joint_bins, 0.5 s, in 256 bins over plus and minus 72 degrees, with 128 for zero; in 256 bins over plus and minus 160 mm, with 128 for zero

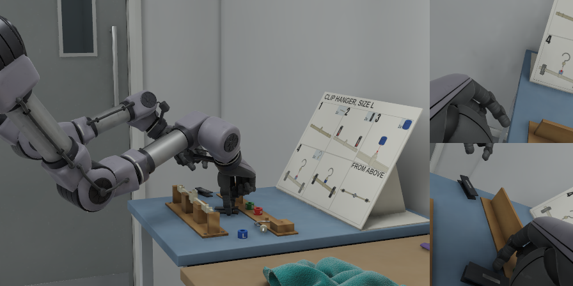R joints 33 -10 78 8 -74 -27, 651 -138 837, 6 1 -100, 86 50 6, 18, tips 15 23 125, 22 68 126, 5 44 74, -11 40 65, -27 38 59. L joints 43 -9 64 19 -67 30, 716 78 893, 1 -68 -73, -97 -17 15, 15, tips 15 -26 124, 22 -68 125, 5 -44 75, -11 -40 66, -27 -38 60. Torso joints 408. Base. Camera -362 -1287 1263, 63 76 -17, 77 -64 0

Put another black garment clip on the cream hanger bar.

137 134 122 142 118 135 43 128 130 128 128 128 128 128 128 128 128 128 129 128 128 128 128 128 128 128 128 128 39 128 128 128 128 128 128 128 128 128 128 128 128 128 128 128 128 128 128 128
